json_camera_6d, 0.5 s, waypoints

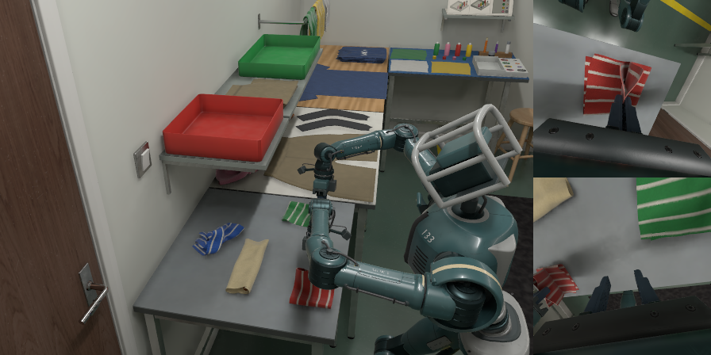R 193 115 1733, -3 96 29, 32 -27 91, 42. L 149 298 1509, -6 98 19, -23 17 -96, 3. Base. Camera 1095, -3 -86 -51
{"right": {"position": [0.193, 0.115, 1.733], "rotation": [-0.948, -0.118, 0.294, 0.316, -0.270, 0.910], "gripper": 0.042}, "left": {"position": [0.149, 0.298, 1.509], "rotation": [0.971, 0.098, -0.217, -0.231, 0.167, -0.958], "gripper": 0.003}, "base": [0.000, 0.000, 0.000]}

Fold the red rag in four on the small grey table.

{"right": {"position": [0.193, 0.114, 1.733], "rotation": [-0.948, -0.119, 0.294, 0.315, -0.269, 0.910], "gripper": 0.043}, "left": {"position": [0.154, 0.300, 1.531], "rotation": [0.972, 0.094, -0.216, -0.220, 0.037, -0.975], "gripper": 0.000}, "base": [0.000, 0.000, 0.000]}
